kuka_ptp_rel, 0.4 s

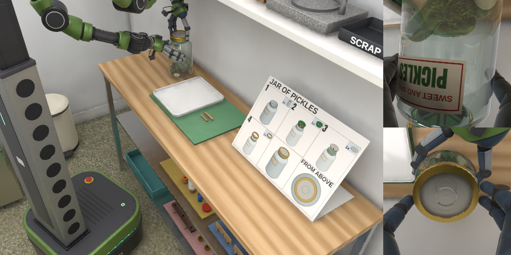R joints -17 41 50 -35 -110 -65, 655 -109 210, 0 0 -100, 26 97 0, 94, tips 0 -57 145, 12 54 146, -12 54 147. L joints -33 16 52 -91 -32 -3, 651 -106 122, 68 -61 -41, 67 74 0, 113, tips 0 64 146, 12 -65 147, -12 -66 147. Torso joints 767. Base. Camera -541 -1151 934, 60 49 -63, 63 -78 -1

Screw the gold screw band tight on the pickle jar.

R: PTP_REL {A1 0.04, A2 -10.30, A3 17.30, A4 1.48, A5 22.40, A6 -39.04}
R: GRIP(93.3)
L: PTP_REL {A1 0.01, A2 0.05, A3 -0.10, A4 -0.06, A5 0.01, A6 0.08}
L: GRIP(98.1)
